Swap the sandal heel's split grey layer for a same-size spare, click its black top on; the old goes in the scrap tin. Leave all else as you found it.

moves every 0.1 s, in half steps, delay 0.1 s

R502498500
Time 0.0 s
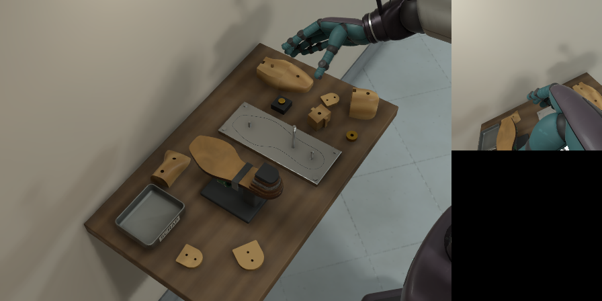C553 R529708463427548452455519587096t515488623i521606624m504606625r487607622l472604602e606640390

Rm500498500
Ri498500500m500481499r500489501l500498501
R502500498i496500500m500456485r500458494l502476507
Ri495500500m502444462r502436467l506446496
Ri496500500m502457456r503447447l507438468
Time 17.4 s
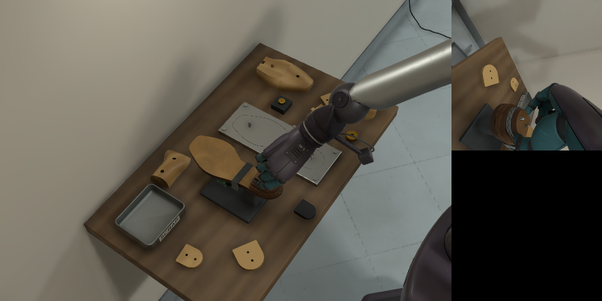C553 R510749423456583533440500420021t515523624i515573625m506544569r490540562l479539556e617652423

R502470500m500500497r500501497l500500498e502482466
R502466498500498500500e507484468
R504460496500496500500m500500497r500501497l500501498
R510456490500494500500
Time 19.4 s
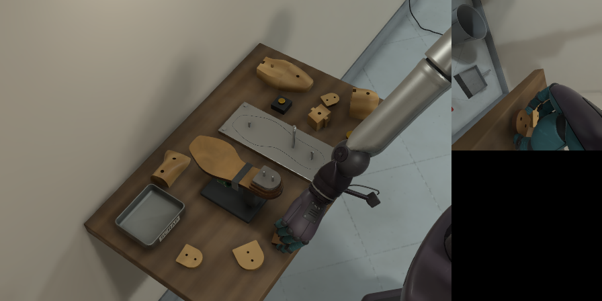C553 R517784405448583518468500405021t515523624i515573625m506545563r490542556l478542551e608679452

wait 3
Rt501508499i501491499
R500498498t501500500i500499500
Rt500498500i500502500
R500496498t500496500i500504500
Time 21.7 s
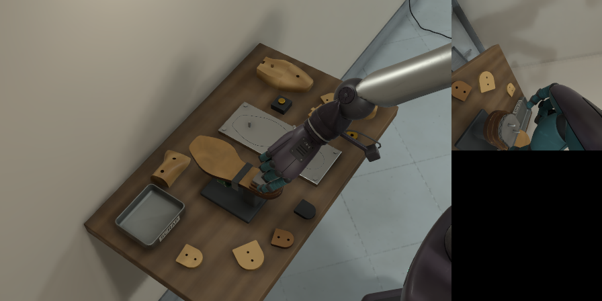C553 R511744421455584532442499419046t515505624i515589625m506544574r490540566l479539559e619649418

hold
hold
hold
R500514498t500505500i500495500
R500530498502500500500
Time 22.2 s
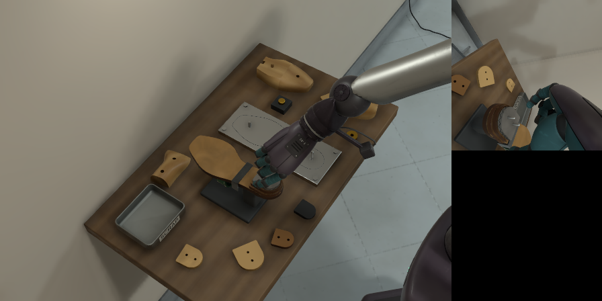C553 R510745423456583532440500420046t515505624i515589625m506544574r490540566l479539559e618650420

R502538498i500494500
R502536500t500504500i500495500
R502524498t500504500i500495500
Rt500504500i500495500
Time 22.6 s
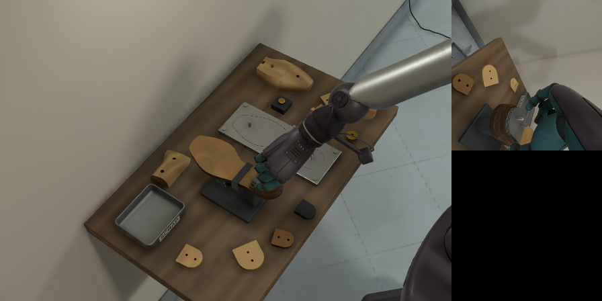C553 R509750423456583533440500420038t515510624i515582625m506544574r490540566l479539559e617652424

Rt500503500i500495500
R502500500t500504500i500495500
Rt500504500i500495500
Rt500504500i500501500
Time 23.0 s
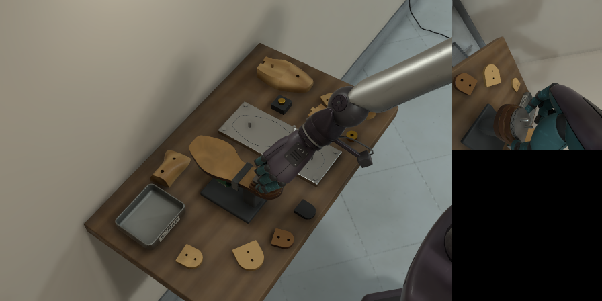C553 R509752423456583533440500420031t515514624i515577625m506544574r490540566l479539559e616653426

Rt500504500i500501500
Rt500499500i500498500
Rt500505499i501490499m500500499r500501499
Rt501512498i502484497m500500497r500500497l500500498
Rt501517497i502481496l501500497
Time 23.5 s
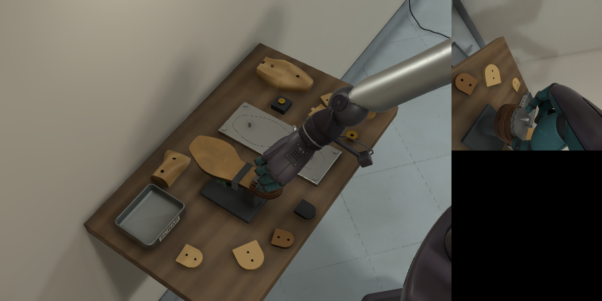C553 R509752423456583533440500420027t515518624i515576625m506544573r490540566l479539559e616653426

Rm500500497r500500497
Rt501517497m500500497r500500497l501501497
Rm500500497r500500497
R502498500m500500497r500500497l500500498
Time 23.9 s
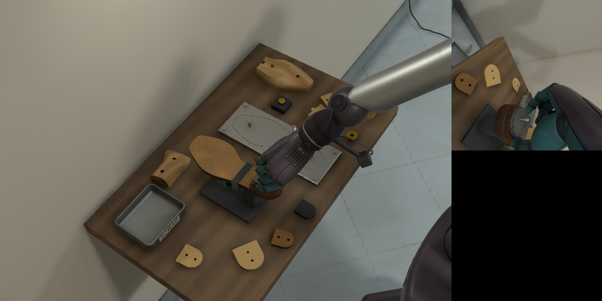C553 R509752423456583533440500420026t515518624i515575625m506544569r490540562l479540556e616653426

R502488498m500500497r500500497l500500498
R502480498
R502470498m500500497r500501498l500501498
R502468498
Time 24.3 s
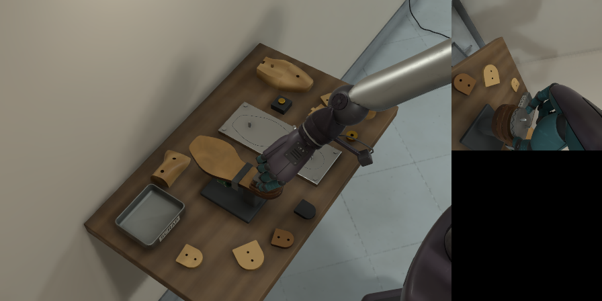C553 R509750423456583533440500420026t515518624i515575625m506544566r490540559l479540553e617653425

R502466500
R498468500m500501498r500501499l500501499
R486470499
R468474497
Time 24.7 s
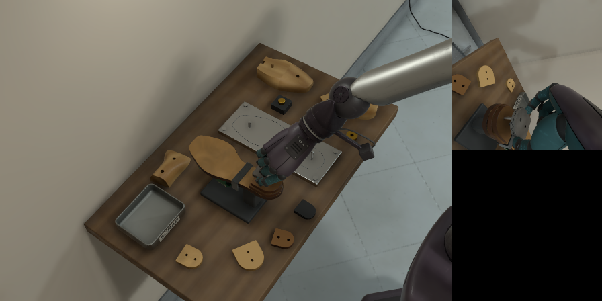C553 R509745423456583533440500420026t515518624i515575625m506544564r490541557l478541552e618650420

R436484495r499501499l500501499
R406496494
R382506493
R369514492
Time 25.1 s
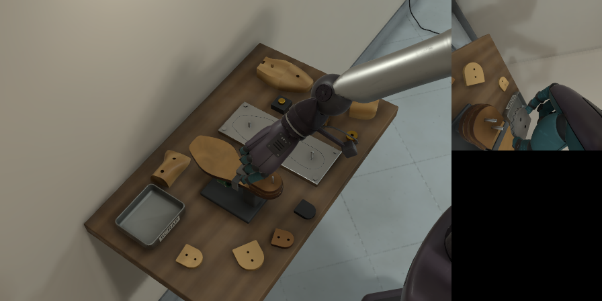C553 R499743422456583533440500420027t515518624i515575625m506545563r490542556l478542551e611650420

R364520492
R362524492
R364530492
R367538492
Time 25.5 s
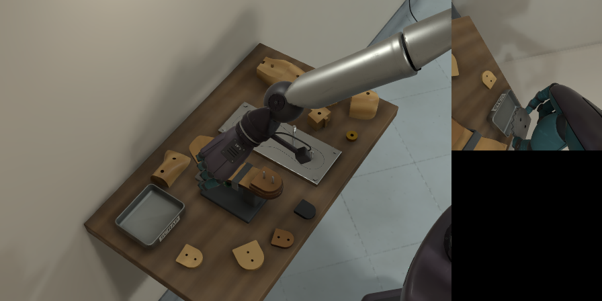C553 R477746422456584533440500420027t515518624i515575625m506545563r490542556l478542551e591654425

R374552494e374558504
R382566495
R394586499
R410600500
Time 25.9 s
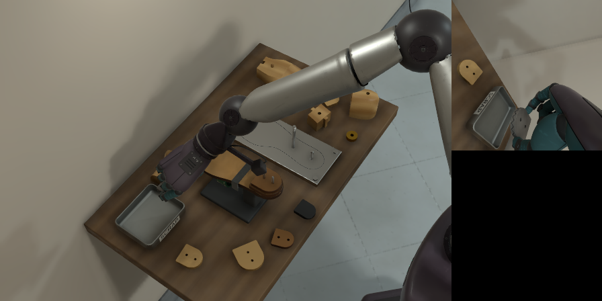C553 R456755421456584533440500420027t515518624i515575625m506545563r490542556l478542551e571663426

R432612503
R452614504
R472604505
R488588505
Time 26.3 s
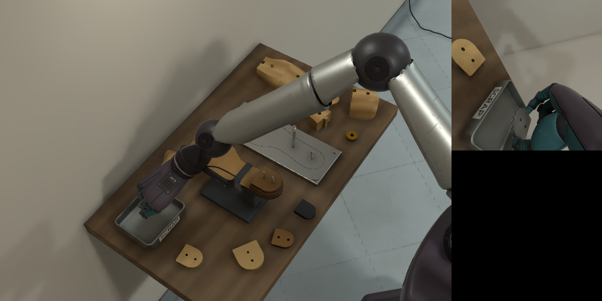C553 R445772421456584533440501420027t515518624i515575625m506545563r490542556l478542551e557677429

R496566502
R502546502
R502526500
hold
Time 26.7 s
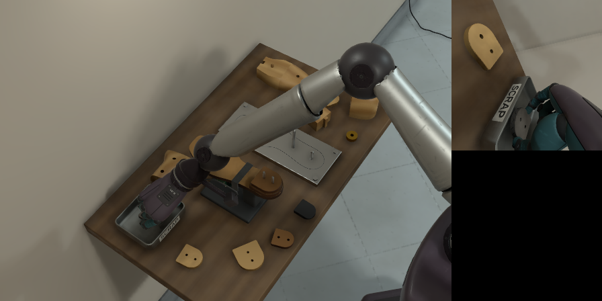C553 R444783421456583533440500420027t515518624i515575625m506545563r490542556l478542551e553686433

R502504500
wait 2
Rt501513498i502487498r500501500
R502496500t500504500i500495500
Rt500499500i500501500r500499500
R502494500t500497500i500503500r500499500
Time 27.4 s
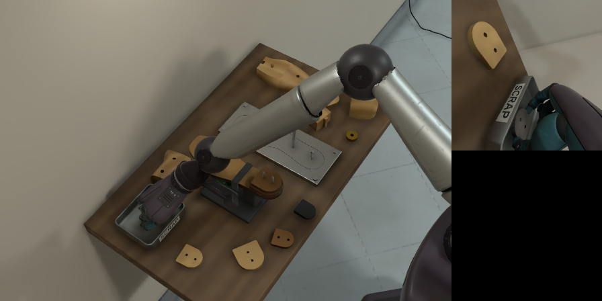C553 R444784421456583533440500420027t515518624i515575625m506545563r490543556l478542551e553687433

R502480500t500495500i500505500
R504464500t500490500i500510500m500499505r500500503l500498503
R508450498t500492500i500508500m500498507r500499504l500499503
R516446493500498502500t500495500m500499509r500499508l501498506
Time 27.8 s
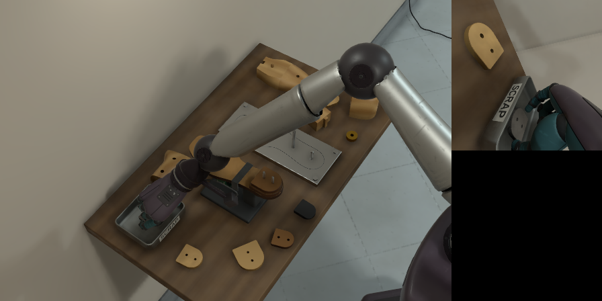C553 R444781421456583533440500420035t515513624i515581626m506544564r490542557l478542551e553686433

R537448474500496502500i500501500m500500506l501499503
R558458451500492502500m500501504
R577478428500488502500r500500502l500500502
R588500412500486502500m500500502r500500502
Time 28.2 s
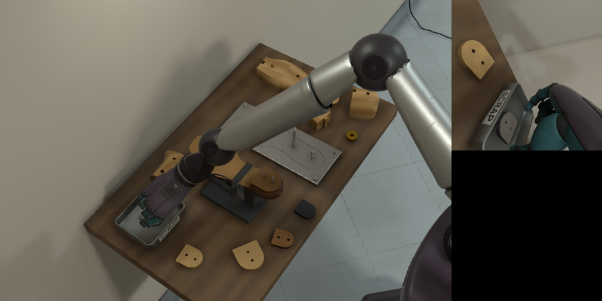C553 R448774418454583533442500419042t515507624i515586625m506543573r490540564l479540556e558679432

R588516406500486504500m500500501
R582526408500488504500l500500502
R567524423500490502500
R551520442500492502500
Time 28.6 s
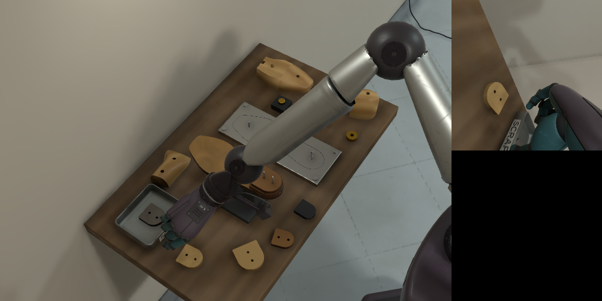C553 R461775404451582529448499415042t515507624i515586625m506544574r490540566l478540558e564676435

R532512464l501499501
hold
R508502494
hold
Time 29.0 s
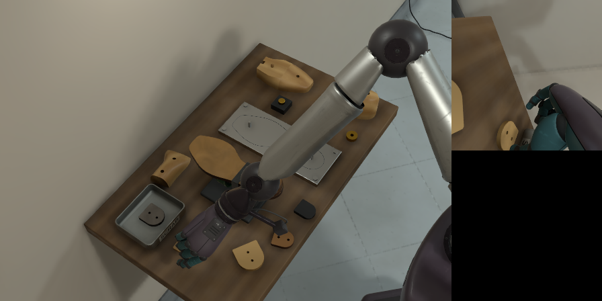C553 R467778396449581528451499413042t515507624i515586625m506544574r490540566l479539560e565676436

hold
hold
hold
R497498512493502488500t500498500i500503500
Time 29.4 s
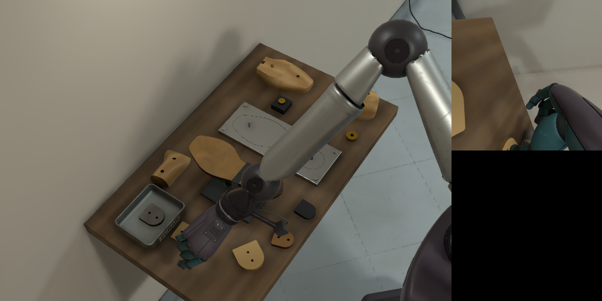C553 R467778396449581528451499413042t515507624i515586625m506544574r490540566l479539560e565677436

R489498527487502477500
R484494539480504467500t500498500e474478455
R482494545478504463500
R480490547476506461500
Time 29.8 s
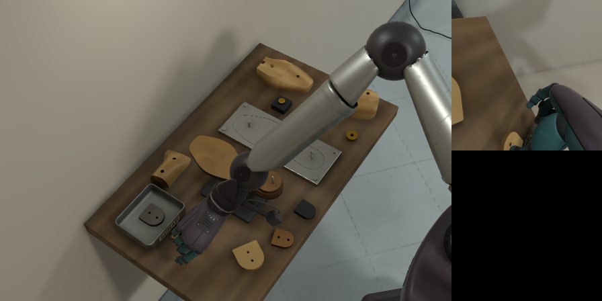C553 R466778400460589522450499414045t515506624i515588625m506544574r490540566l479539560e564675433

R480492549476506461500
R480492549476506461500
R482494545478506465500
R489496531485504475500
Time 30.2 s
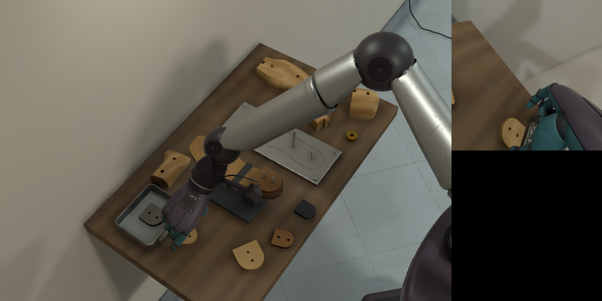C553 R463778407480597511447499415046t515506624i515589625m506544574r490540566l479539560e558675427

R495496518
hold
hold
hold
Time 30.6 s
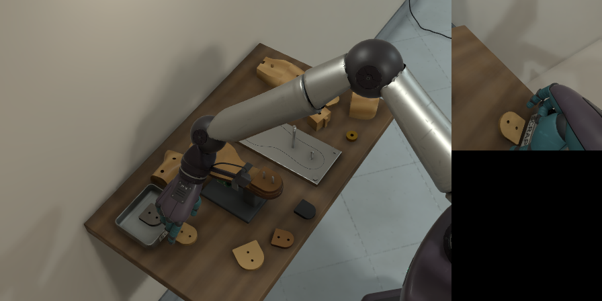C553 R462778410489599506446499416046t515506624i515589625m506544574r490540566l479539560e554678426

hold
R504516500t500504500i500495500
R504530500
R504538500t500504500
R504536500t500504500i500495500
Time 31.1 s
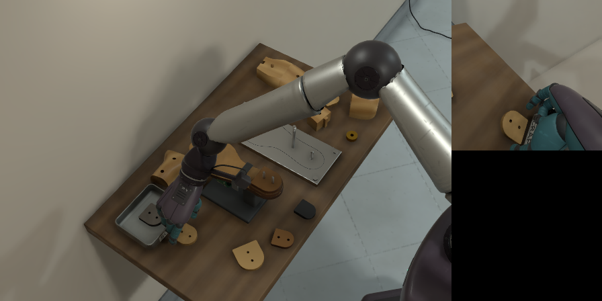C553 R462780410489599506446499416040t515509624i515584625m506544574r490540566l479539560e553679427

Rt500504500i500495500
Ri500495500
Rt500503500i500495500
Rt500503500i500495500
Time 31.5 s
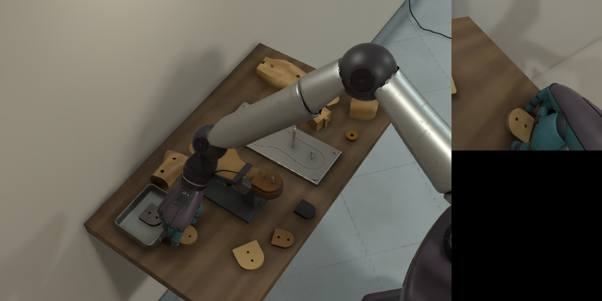C553 R462784410489599506446499416034t515512624i515579625m506544574r490540566l479539560e552681428

R502500500t500504500i500495500
Rt500504500i500495500
R502500502t500504500i500494500
R502500502t501503500i501496500r500500499l500500499
Rt501507499i501492498m500500498r500500498l500500498
Rt501512498i501488497m500500497r500500497l501500497
Rm500500497r500500497
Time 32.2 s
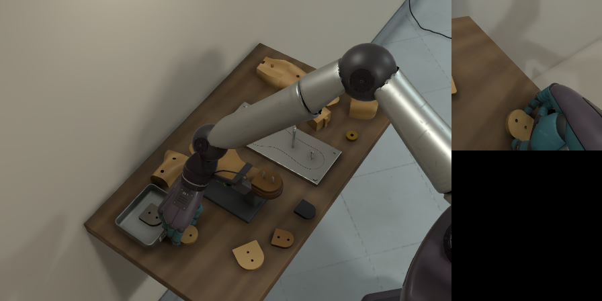C553 R462784410489599506446499416028t515516625i515574626m506544574r490540566l479539559e552682428

R502500500t500512498i501488498m500500497r500500497l501501497
Rm500500497r500500497
Rm500500497r500500497l500500498
R504496500m500500497r500500497l500500498
R506480500
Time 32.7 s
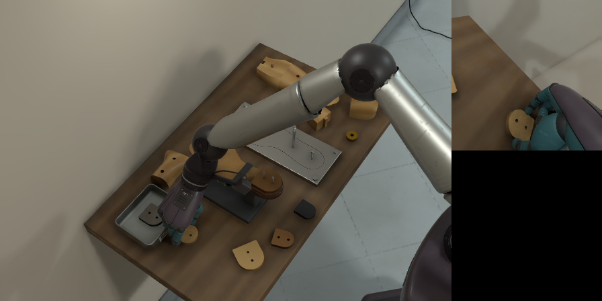C553 R462785410489599506446499416027t515516624i515573625m506544569r490540561l479540555e552682428

R510458500m500500497r500501497l500501498
R524428501
R542402502500502500500m500500497r500501498l500501498
R562388509500504500500
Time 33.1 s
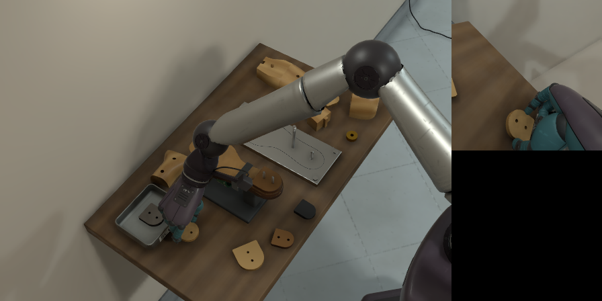C553 R464780410489599506446499416027t515516624i515573625m506544566r490541558l479540553e554678427

R579384514m500501498r500501499l500501499
R591390522e593414474
R599396527498504500500
R608404531r499501499l500501499
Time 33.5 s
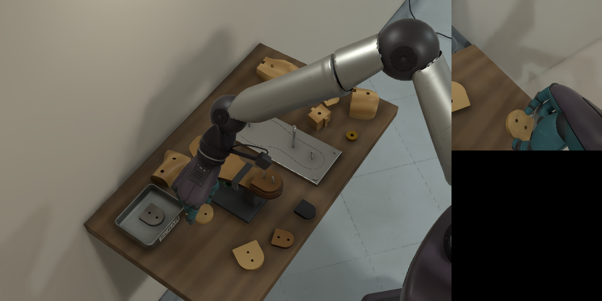C553 R474762412489599507444499417028t515516624i515573625m506545563r490542557l478541551e567664424

R612410535500504498500
R616418537500504498500
R618428537500504498500
R610452535
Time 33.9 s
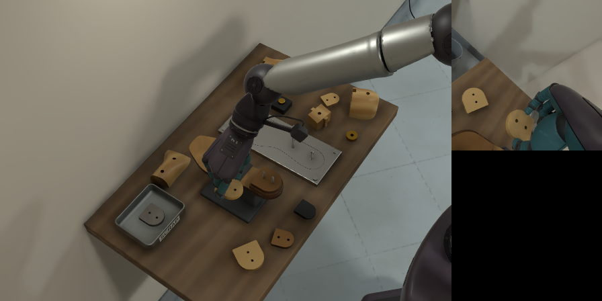C553 R491747417489599507442499418028t515516624i515573625m506545563r490542556l478542551e584653418

R593476530
R565502521
R541516512500502498500
R520518505
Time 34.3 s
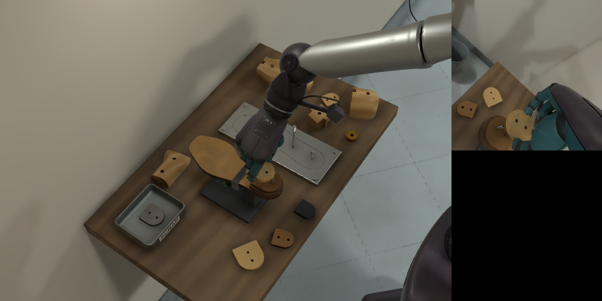C553 R506742422489599507441499419028t515516624i515573625m506545563r490542556l478542551e595647412

hold
R504504500500500500500
hold
hold
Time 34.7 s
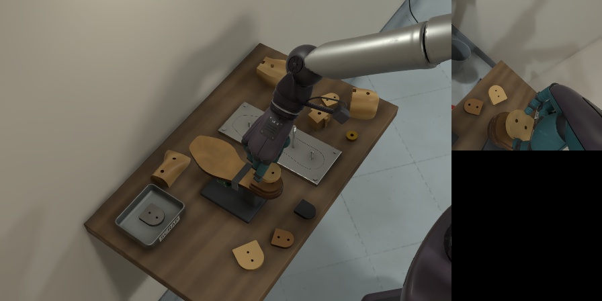C553 R508744423490599507441499420028t515516624i515573625m506545563r490542556l478542551e596647413

R502498500
hold
R502500500
R502502500500502500500
R502504500
R502506500
R502506500
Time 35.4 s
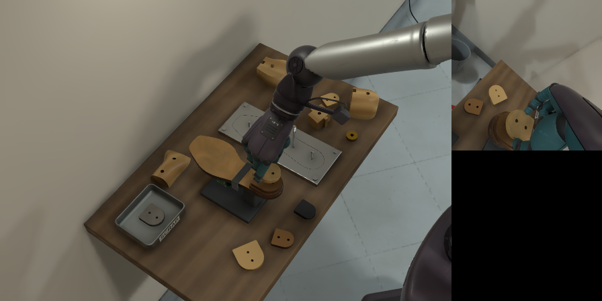C553 R508745423490599507440499420028t515516624i515573625m506545563r490542556l478542551e596647413

R502506500
R502504500
R502504500
hold
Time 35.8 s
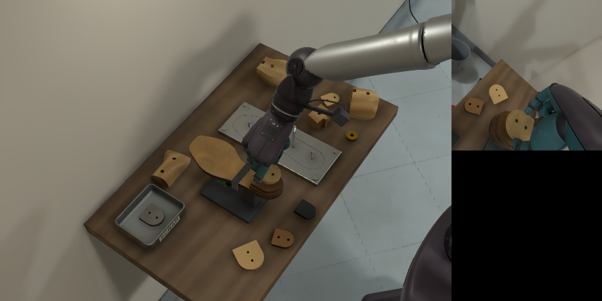C553 R508746423490599507440499420028t515516624i515573625m506545563r490542556l478542551e596647413

hold
hold
R502506500
R502510500
R502516500
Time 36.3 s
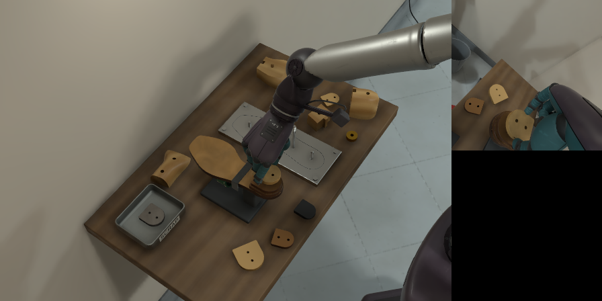C553 R508746423490599507440499420028t515516624i515573625m506545563r490542556l478542551e595648414

R502516500
R502518500
R502516500
R502514500
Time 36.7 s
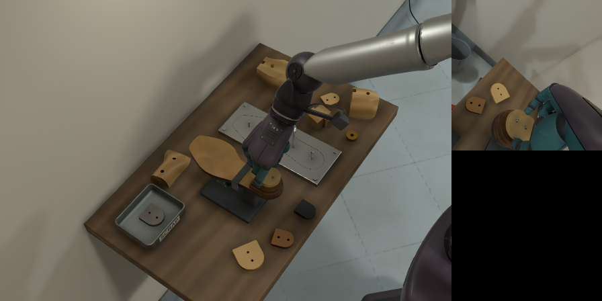C553 R508749423490599507440499420028t515516624i515573625m506545563r490542556l478542551e595648415

R502510500
hold
hold
hold
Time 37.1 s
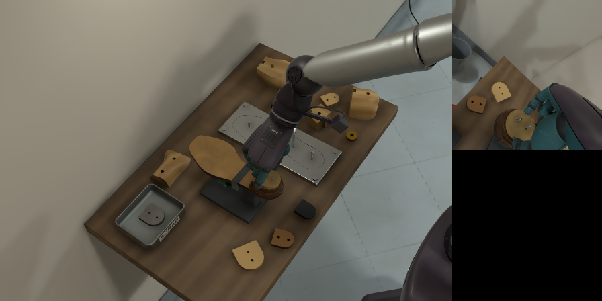C553 R508751423490599507440499420028t515516624i515573625m506545563r490542556l478542551e594649416

Rt500509499i501491499r500501500
R502498500t500503500i500497500r500501500
Rt500499500i500501500r500499500
R502494498t500497500i500503500r500499500
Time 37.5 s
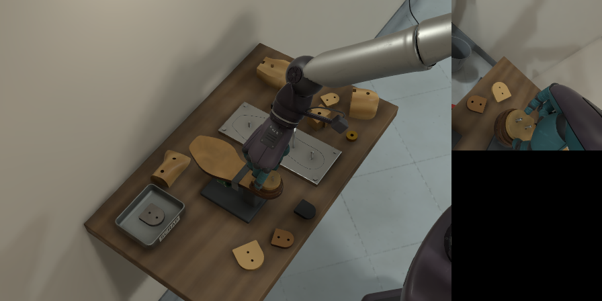C553 R508751423490599507440499420028t515516624i515574626m506545563r490543556l478542551e594649416

R502480498t500495500i500505500
R504464498t500489500i500513500m500499505r500499504l500498503
R510448496502498504500t500493500i500510500m500498507l500499503
R519444487504494508500m500499509r500499507l501498506
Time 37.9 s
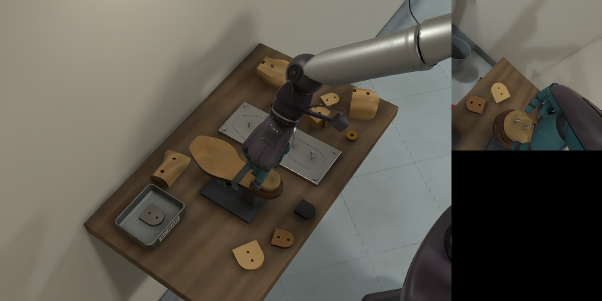C553 R508749423490599507440499420037t514511624i515580626m506544564r490542557l478542551e595648415

R533460468509490514500r500499505l501499503
R546490450513486517500m500501504r500499504l501498504
R551534432515482525500r500500502l501499503
R550574422517478529500t500501500r500500502
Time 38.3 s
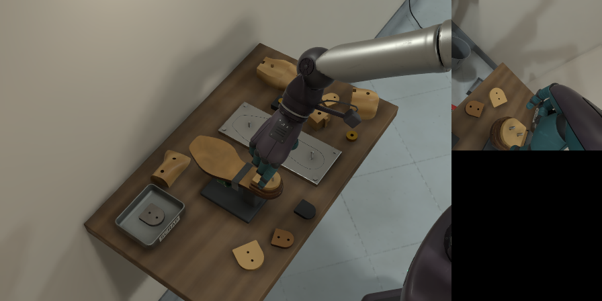C553 R512742419483598510444499417044t515506624i515587626m506543573r490540564l479540556e600644407

R541608428520476533500m500500501r500500502l500500502
R531624441520476535500e502530584
R520618461515478531500
R513602477513480527500
